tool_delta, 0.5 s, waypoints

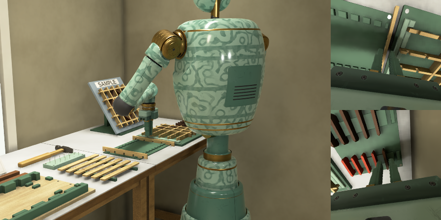R 216 523 2396, 0 100 -1, 50 0 86, 16. L -81 527 2048, 0 100 0, 50 0 87, 16. Base. Camera 569, 0 20 98, 100 0 0

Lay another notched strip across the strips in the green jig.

R500500500 L500500522500500500500 B500500500
